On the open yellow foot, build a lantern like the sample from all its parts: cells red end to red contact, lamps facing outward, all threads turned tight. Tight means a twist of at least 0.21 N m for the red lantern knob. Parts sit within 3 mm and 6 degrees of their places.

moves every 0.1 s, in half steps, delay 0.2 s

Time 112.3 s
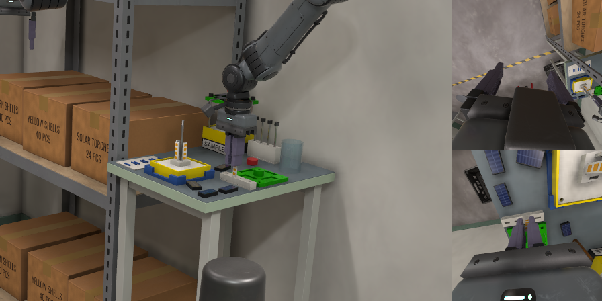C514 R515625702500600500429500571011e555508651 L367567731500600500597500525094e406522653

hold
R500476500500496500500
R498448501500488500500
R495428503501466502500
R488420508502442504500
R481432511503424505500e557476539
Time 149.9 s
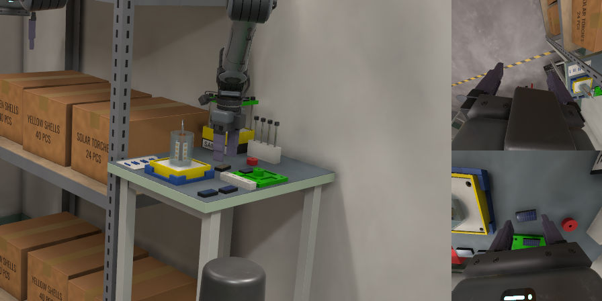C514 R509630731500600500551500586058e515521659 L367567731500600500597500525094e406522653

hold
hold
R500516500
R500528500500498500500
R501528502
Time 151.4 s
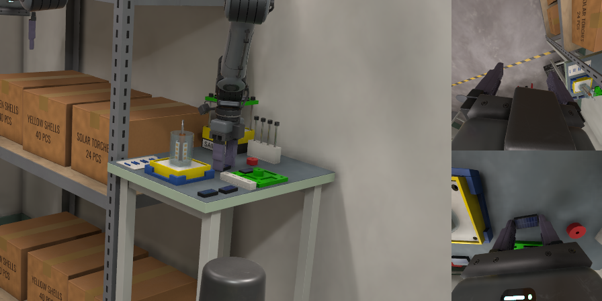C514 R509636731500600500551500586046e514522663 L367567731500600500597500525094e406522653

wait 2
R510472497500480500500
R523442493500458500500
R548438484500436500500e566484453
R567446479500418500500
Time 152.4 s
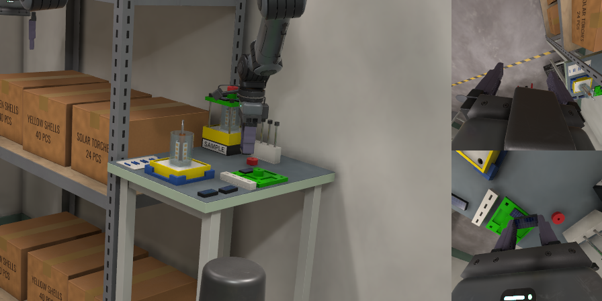C514 R526622727500600500481500598045e532517653 L367567731500600500597500525094e406522653

R547534486498436501500
R522540494500460500500
R505528497500482500500
hold
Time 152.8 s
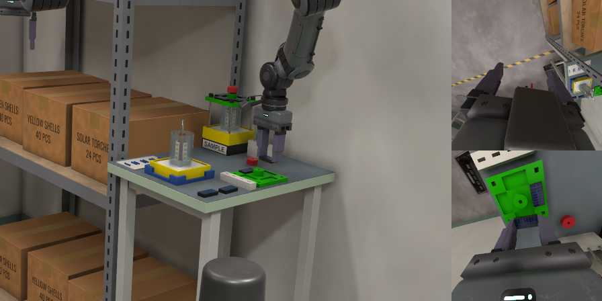C514 R539627723500600500432500573045e549513657 L367567731500600500597500525094e406522653

hold
hold
R497500499
hold
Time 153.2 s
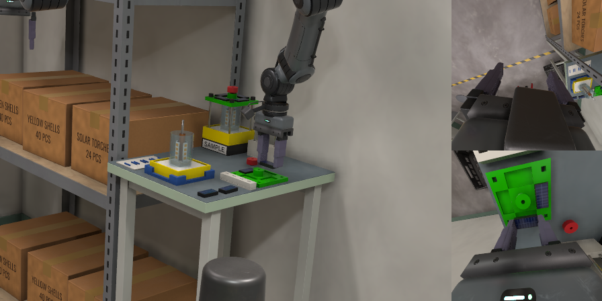C514 R539629723500600500429500570045e550513659 L367567731500600500597500525094e406522653

hold
R499500498
hold
hold
hold
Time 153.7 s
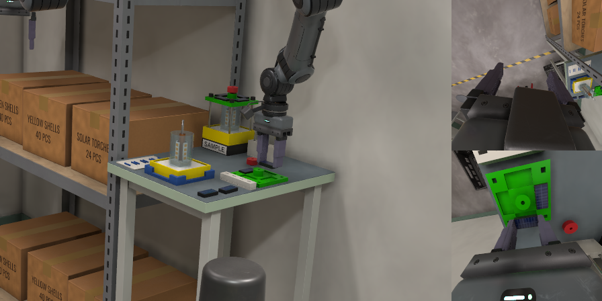C514 R539629723500600500429500570045e550513659 L367567731500600500597500525094e406522653

R498502501499500503500
R498506501497500508500
R498510501495500513500
R498510501495500513500
R498510501496498511500
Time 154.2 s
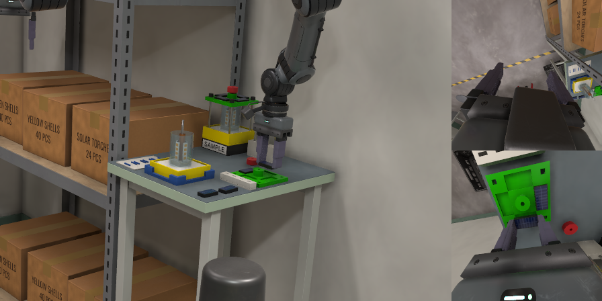C514 R538630723497600499429499570045e550514660 L367567731500600500597500525094e406522653

R500510500496500511500
R500510500
R500510500499500503500
R504508498
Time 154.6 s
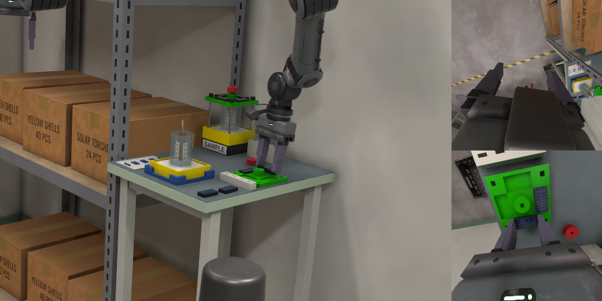C514 R538632723488599496429494570045e549515664 L367567731500600500597500525094e406522653

R509502500
R509504500503500492500
R503504501506500484500
R497504499506500484500
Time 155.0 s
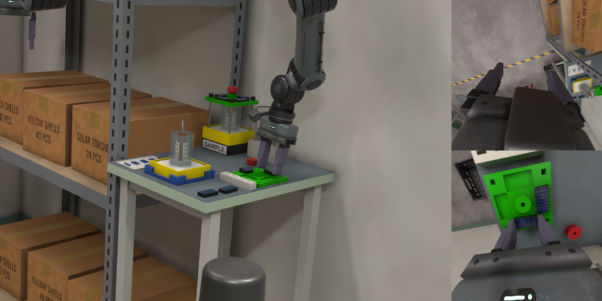C514 R539634723487599495429494570045e549515666 L367567731500600500597500525094e406522653

R497504499506500484500
R500504500504500489500
hold
hold
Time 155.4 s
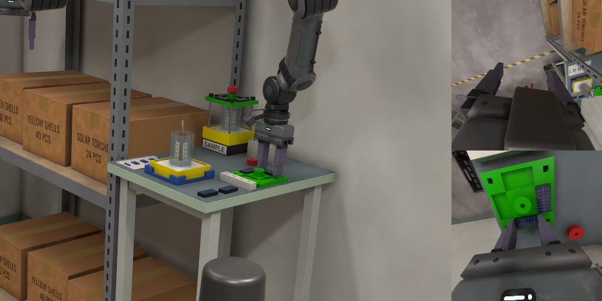C514 R539635723499600500428499570045e548515662 L367567731500600500597500525094e406522653

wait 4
R502500499500500500510
R502500499500500500505
R500500500
hold
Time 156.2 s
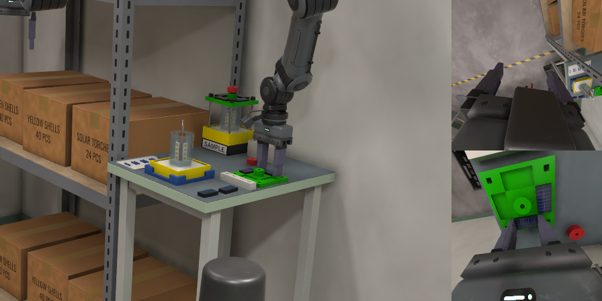C514 R539635723500600500428500570045e548515662 L367567731500600500597500525094e406522653

hold
hold
hold
hold
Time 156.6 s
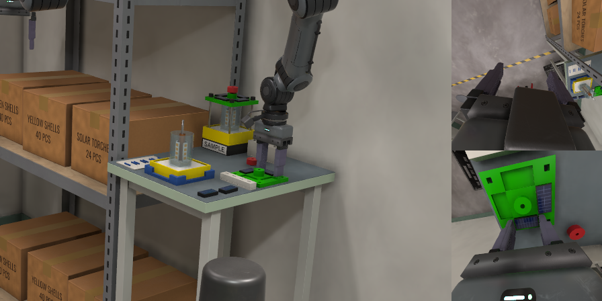C514 R539635723500600500428500570050e548515662 L367567731500600500597500525094e406522653

R498468496500488500500
R492438488500472500503
R481434465500448500500
R461446443500428500500
R448470425500416500500
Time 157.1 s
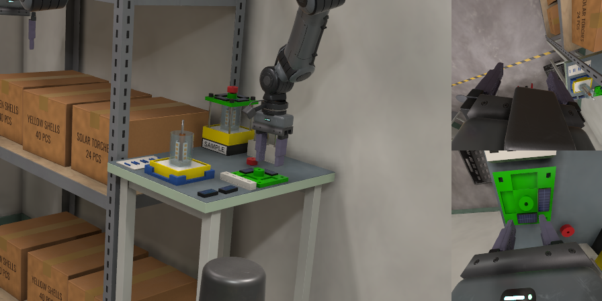C514 R538626721500600500419500558050e552512658 L367567731500600500597500525094e406522653

R442494417498410501500e559460507
R440512413498410501500
R441524415500410500500
R445532418501412502500
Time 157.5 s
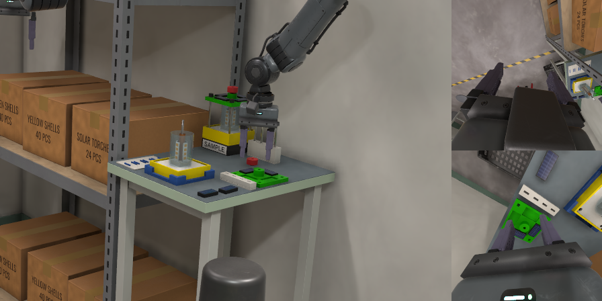C514 R527621704500600500400500496053e565503654 L367567731500600500597500525094e406522653

R451536426498414501500
R465530446500428500500
R476520469500450500500
R491510486500474500500
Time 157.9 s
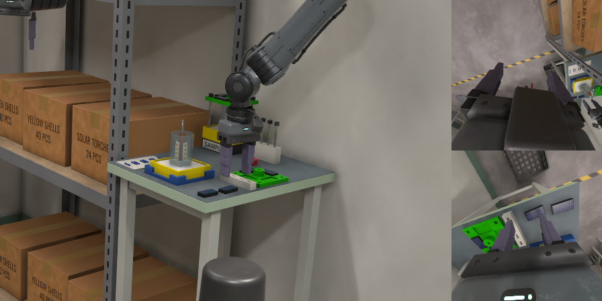C514 R515628687500600500423500436053e568503662 L367567731500600500597500525094e406522653

hold
hold
hold
R500514500
R500528500
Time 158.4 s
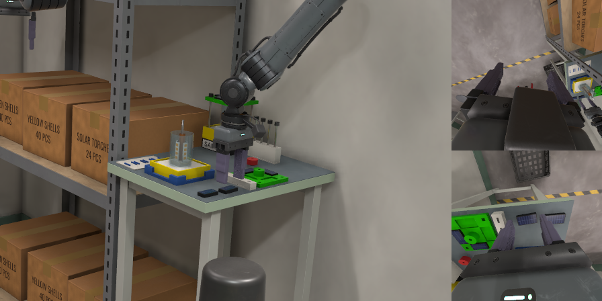C514 R513630684500600500436500424053e567505665 L367567731500600500597500525094e406522653

R498528501
R498522501
R500512500
hold
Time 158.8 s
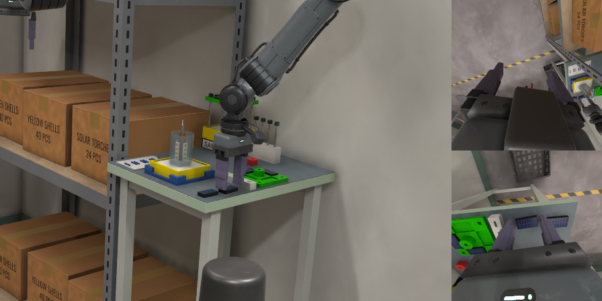C514 R513635684500600500435500424053e564507665 L367567731500600500597500525094e406522653

hold
R500500500498500501484
hold
hold
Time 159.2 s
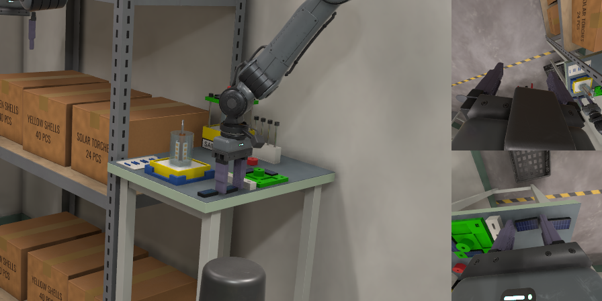C514 R513636684500600500435500424053e563508665 L367567731500600500597500525094e406522653

hold
hold
hold
hold
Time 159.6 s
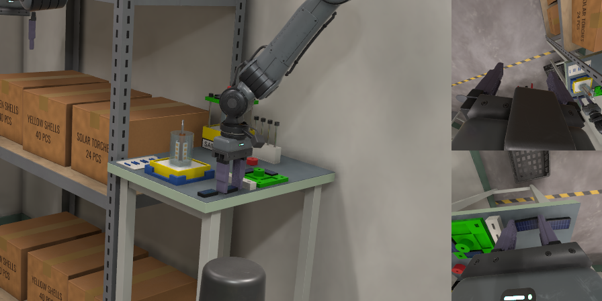C514 R513636684500600500435499424045e563508665 L367567731500600500597500525094e406522653

hold
R511476510500502500490
R524452522
R545446538500504500500
R556454553500506500500
R566464564500504500500
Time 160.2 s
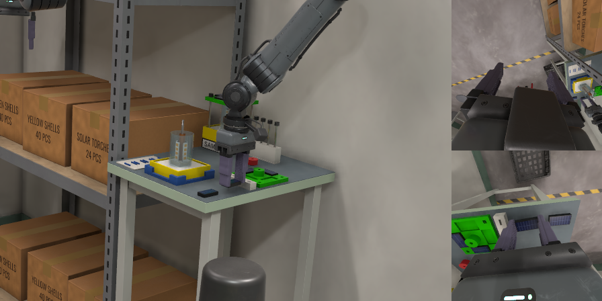C514 R516631687500600500435500424045e567504665 L367567731500600500597500525094e406522653

R569476565500504500500
R568496563500504500500
R560514555500504500500
R538528537500504500500
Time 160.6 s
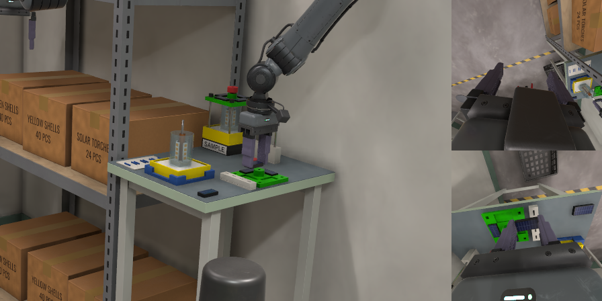C514 R530623700500600500432500427045e576497669 L367567731500600500597500525094e406522653

R518534518
R504524505
R501508502
hold
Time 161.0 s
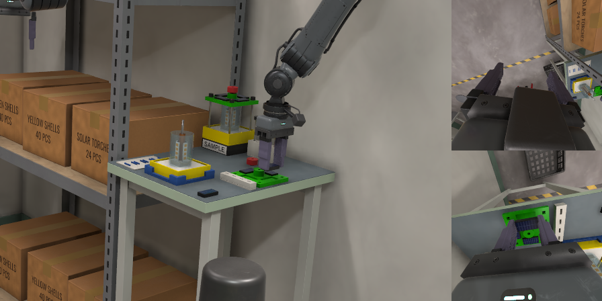C514 R539628708499600500430499429045e575499674 L367567731500600500597500525094e406522653

hold
hold
R500506500505502502500
R501510502511502504500
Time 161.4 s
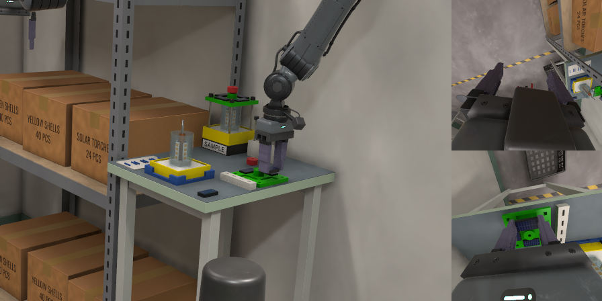C514 R539629709500600500430500429045e574499674 L367567731500600500597500525094e406522653

R500512500513502505500
R501510502512500503500
R501510502511500504500
R501510502510500502500
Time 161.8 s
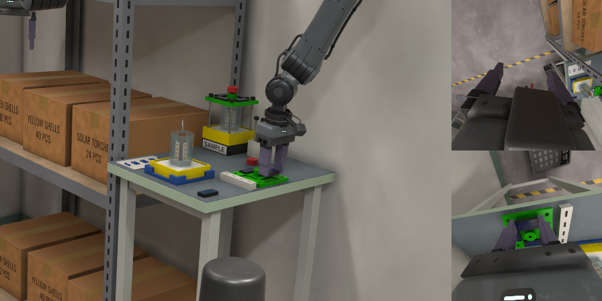C514 R539631709497600508429503430045e574499672 L367567731500600500597500525094e406522653

R500510500505500502500
R498508496
R500504496
R501502493497500499500
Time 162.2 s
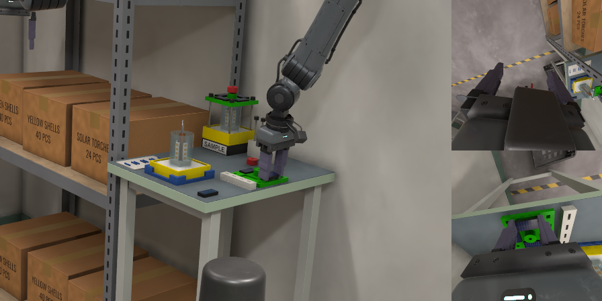C514 R539633709495599513429506430045e573500670 L367567731500600500597500525094e406522653

R501502493489500496500
R501506497481500493500
R501510497483500493500
R498506501488500497500
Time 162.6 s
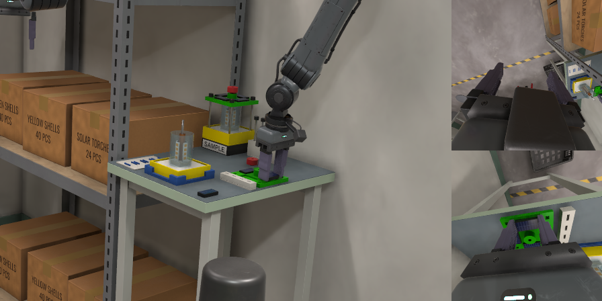C514 R539634708497600508429503429045e573500671 L367567732500600500597500525094e406522653

R498502501493500499500
hold
hold
R500500500500500500510
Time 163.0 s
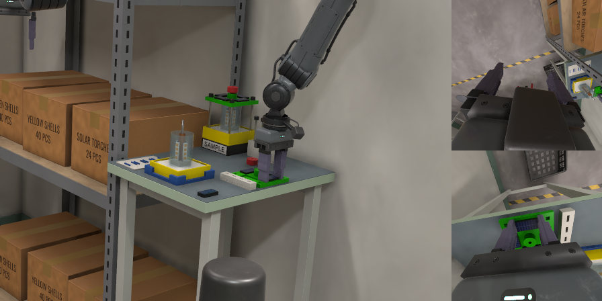C514 R539635708500600500429500429045e570503674 L367567731500600500597500525094e406522653

R500500500500500500505
hold
hold
hold
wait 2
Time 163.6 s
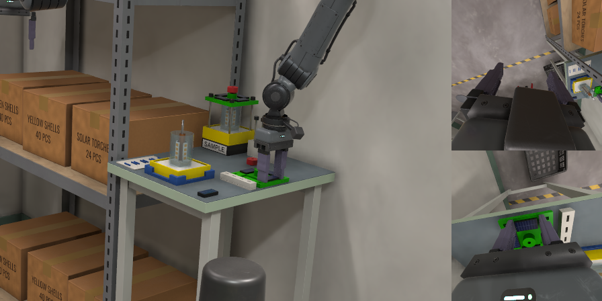C514 R539635708500600500429500429050e570503674 L367567731500600500597500525094e406522653

hold
R493470495e522482500
R484442485500500500508
R463442465
R438454445
R423470433
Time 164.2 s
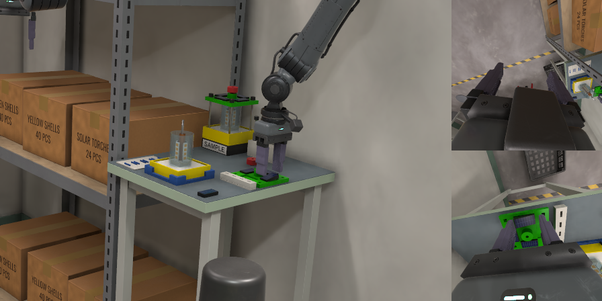C514 R538628707500600500429500429050e575499673 L367567731500600500597500525094e406522653

R422486431
R421500429
R421510429
R422520431
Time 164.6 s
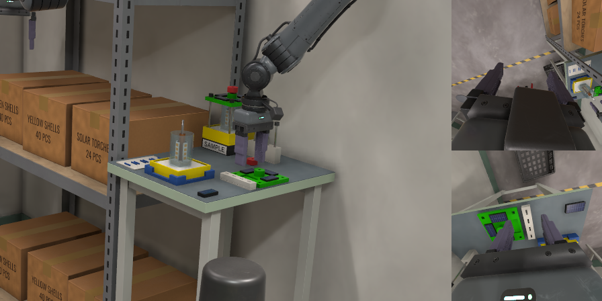C514 R522621693500600500429500429058e575498666 L367567731500600500597500525094e406522653

R428528437
R446534453
R466534472
R486520489
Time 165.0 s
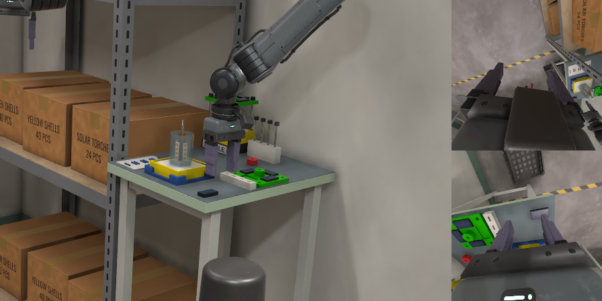C514 R505625678500600500429500429058e565505660 L367567731500600500597500525094e406522653

hold
hold
hold
R500516500
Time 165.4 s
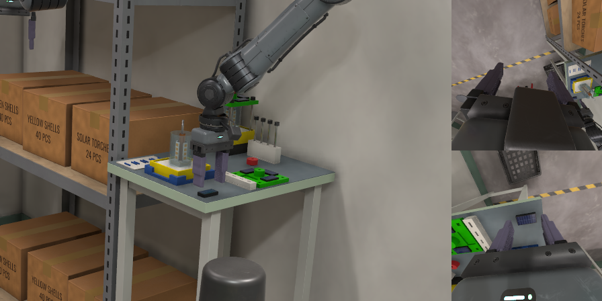C514 R501630674500600500429500429058e560508659 L367567731500600500597500525094e406522653

R502530499500502500500
R500528500
R501522502
hold
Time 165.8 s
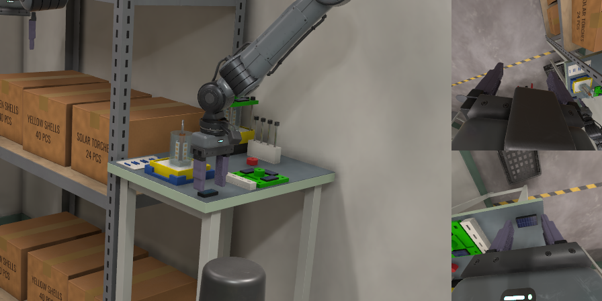C514 R501633674500600500429500430058e558509659 L367567731500600500597500525094e406522653

R500504500
hold
R500500500500500500479
hold
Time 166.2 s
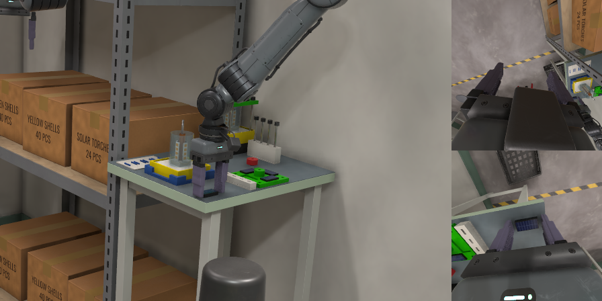C514 R501636674500600500429500430058e556511660 L367567731500600500597500525094e406522653

hold
hold
hold
hold
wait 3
